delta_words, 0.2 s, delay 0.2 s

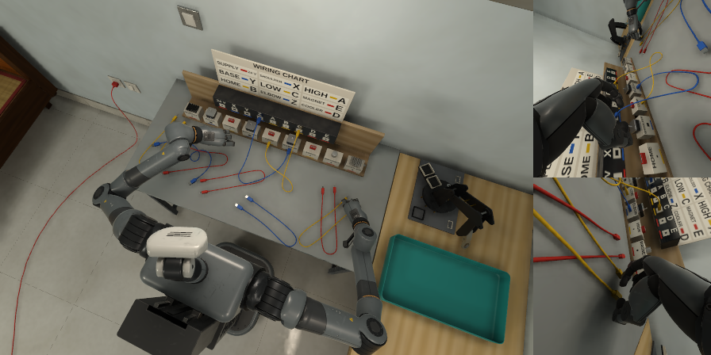R 375 1292 319, 40 84 37, -48 -15 86, 12, tips 17 26 107, 26 65 109, 6 44 75, -13 40 66. L -178 1102 561, 22 84 49, -97 15 18, 15, tips 18 -24 108, 26 -68 109, 6 -43 74, -13 -40 66. Base. Camera 2108, 0 94 34, 100 0 0

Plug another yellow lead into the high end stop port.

R right 1 down 13 ccw 1 close 7t500504500i499492500m500500500r500500500 L right 0 open 1t500501500m500500500r500500500 B500500500
